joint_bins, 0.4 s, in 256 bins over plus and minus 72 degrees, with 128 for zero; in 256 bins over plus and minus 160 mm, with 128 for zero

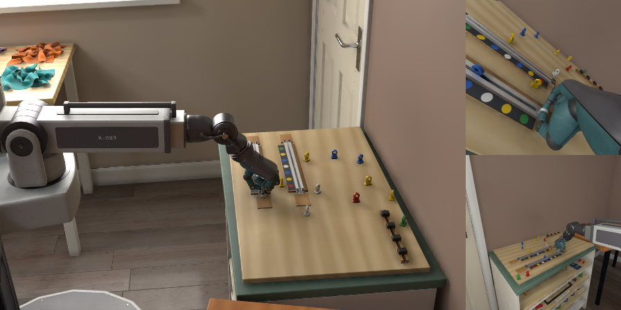R joints 14 87 18 -3 -54 6, 629 -133 807, -7 3 -100, 95 -32 -7, 0, tips 18 40 104, 20 54 103, 7 32 69, -8 29 63, -17 31 55. Torso joints 543. Base. Camera 150 -1560 1793, 23 84 -50, 96 -29 -3

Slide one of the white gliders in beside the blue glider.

125 128 128 126 128 132 0 129 136 119 130 122 120 128 128 129 128 128 128 128 128 128 128 128 128 128
